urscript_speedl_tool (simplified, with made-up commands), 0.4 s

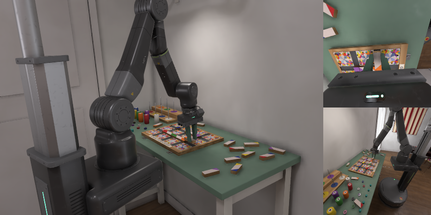R 113 425 1100, 6 100 4, -85 7 -52, 21. Base. Camera 478, -1 24 97, 100 6 0

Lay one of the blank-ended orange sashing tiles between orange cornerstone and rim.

speedl(in_tool([-0.004, -0.001, 0.023, 0.00, 0.00, -0.02]), a=5)
rq_move(255)
set_base([0.000, 0.000, 0.000])
